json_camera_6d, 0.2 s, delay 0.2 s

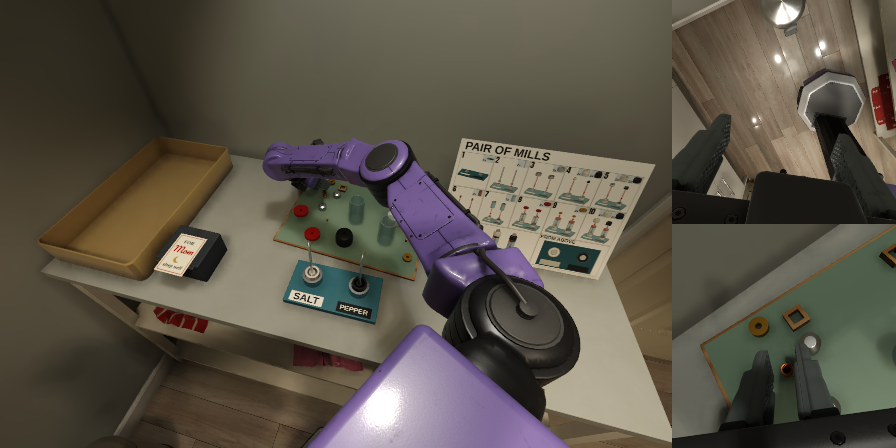R -41 -128 913, 47 12 88, 72 52 -46, 22. L -531 258 76, 0 65 76, 73 -52 45, 94. Base. Head -43 50. Camera 683, 0 -65 -76
{"right": {"position": [-0.041, -0.128, 0.913], "rotation": [0.511, -0.846, -0.153, 0.723, 0.519, -0.456], "gripper": 0.022}, "left": {"position": [-0.531, 0.258, 0.076], "rotation": [-0.686, -0.554, 0.472, 0.728, -0.521, 0.445], "gripper": 0.094}, "base": [0.000, 0.000, 0.000], "head": [-0.755, 0.864]}

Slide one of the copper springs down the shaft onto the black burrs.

{"right": {"position": [-0.041, -0.125, 0.918], "rotation": [0.510, -0.847, -0.154, 0.728, 0.520, -0.447], "gripper": 0.022}, "left": {"position": [-0.531, 0.258, 0.076], "rotation": [-0.685, -0.554, 0.472, 0.728, -0.521, 0.445], "gripper": 0.094}, "base": [0.000, 0.000, 0.000], "head": [-0.755, 0.864]}
